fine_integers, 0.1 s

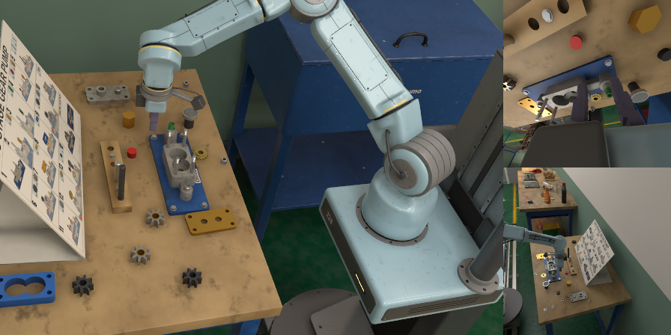R 554 -281 92, 0 0 -100, -17 -99 0, 31. Camera 821 788 1071, -32 -65 -69, -94 28 17
55381,-28114,9180,31276,-2715,6,3084

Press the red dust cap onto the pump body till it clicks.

58767,-26981,7080,31138,-4632,19,3084
